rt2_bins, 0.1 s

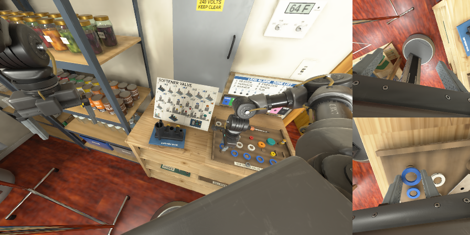R 345 -399 909, 0 0 -100, 88 -48 0, 38. L 435 195 1245, -10 11 -99, 25 -96 -13, 110. Head -20 48. Camera 123 -28 1525, 63 -23 -74, -34 -94 0

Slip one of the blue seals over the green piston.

0 139 138 139 128 128 128 179 128 128 128 128 128 128 0 128 128
